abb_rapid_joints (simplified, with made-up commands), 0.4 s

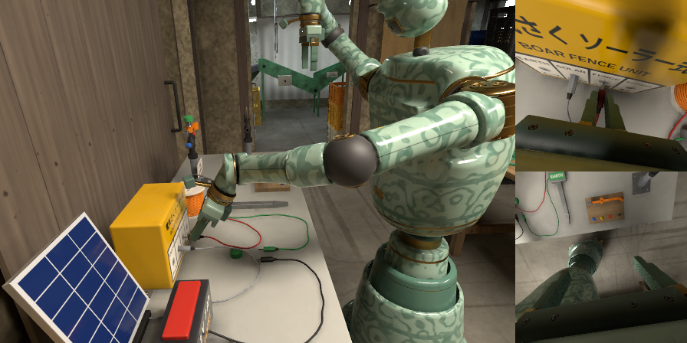R joints 165 59 -108 118 -96 140 -172, 304 -272 434, 0 0 -100, 0 -100 0, 110. L joints 90 19 -100 68 73 -63 77, 688 109 58, 55 -5 -83, -8 -100 0, 14. Torso joints 286. Base. Camera 572 812 499, -7 -93 -37, -100 9 -4
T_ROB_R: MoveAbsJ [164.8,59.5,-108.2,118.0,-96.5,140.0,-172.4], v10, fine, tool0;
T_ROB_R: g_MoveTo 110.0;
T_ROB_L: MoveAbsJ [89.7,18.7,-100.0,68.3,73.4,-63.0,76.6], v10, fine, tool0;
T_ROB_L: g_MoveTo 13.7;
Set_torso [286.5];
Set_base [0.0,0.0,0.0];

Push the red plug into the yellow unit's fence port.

T_ROB_R: MoveAbsJ [164.6,59.3,-108.4,117.6,-96.7,139.8,-172.6], v10, fine, tool0;
T_ROB_L: MoveAbsJ [89.1,16.2,-99.1,62.0,72.7,-60.1,72.8], v80, fine, tool0;
T_ROB_L: g_MoveTo 0.0;
Set_base [0.3,0.0,0.0];
